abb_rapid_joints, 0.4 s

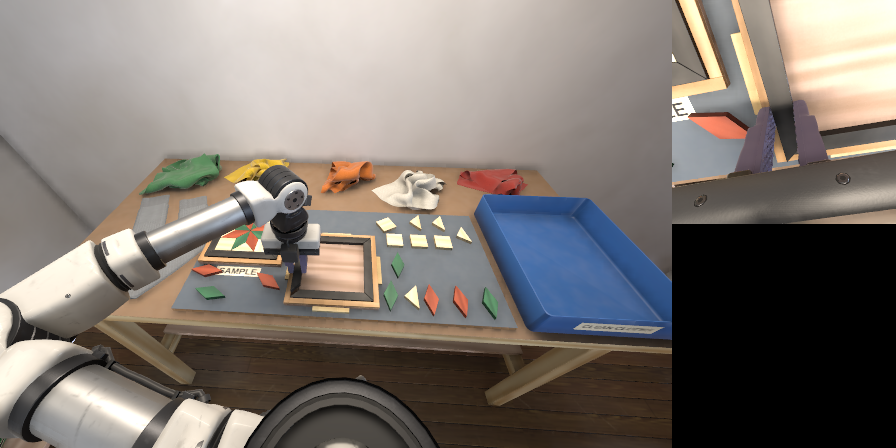R joints -82 96 85 129 83 89 131, 599 109 56, 2 0 -100, 3 -100 0, 19. Torso joints 552. Base. Camera 251 4 546, 71 3 -71, 5 -100 0
MoveAbsJ [-82.0,96.1,84.9,128.8,82.8,89.3,131.3], vmax, fine, tool0;
g_MoveTo 18.8;
Set_torso [552.0];
Set_base [0.0,0.0,0.0];

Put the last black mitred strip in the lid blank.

MoveAbsJ [-82.4,96.0,85.4,129.5,83.5,89.4,133.2], vmax, fine, tool0;
g_MoveTo 15.8;
Set_base [0.0,-0.2,0.0];
